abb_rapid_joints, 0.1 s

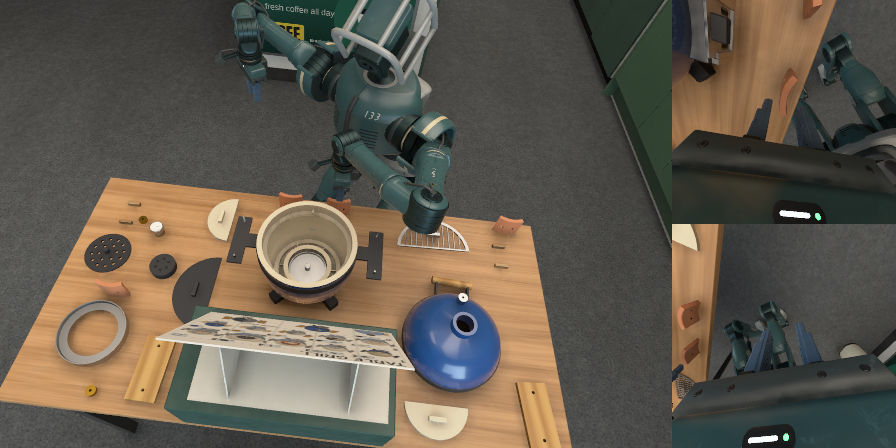R joints 151 79 -112 133 -55 110 -107, 255 -303 1001, 1 0 -100, -25 -97 0, 33. L joints 112 33 -97 139 -74 80 -124, 254 88 876, 0 -1 -100, -74 -68 0, 33. Torso joints 258. Base. Camera 851 605 1879, -42 -37 -83, -72 70 5
T_ROB_R: MoveAbsJ [151.1,79.2,-111.8,133.2,-55.3,109.8,-107.4], vmax, fine, tool0;
T_ROB_R: g_MoveTo 33.1;
T_ROB_L: MoveAbsJ [111.8,33.2,-96.9,138.9,-74.3,79.7,-124.2], vmax, fine, tool0;
T_ROB_L: g_MoveTo 33.0;
Set_torso [258.2];
Set_base [0.0,0.0,0.0];

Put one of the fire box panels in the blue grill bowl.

T_ROB_L: MoveAbsJ [108.5,32.6,-100.0,139.6,-80.1,78.0,-123.2], vmax, fine, tool0;
Set_base [0.2,-0.1,0.0];
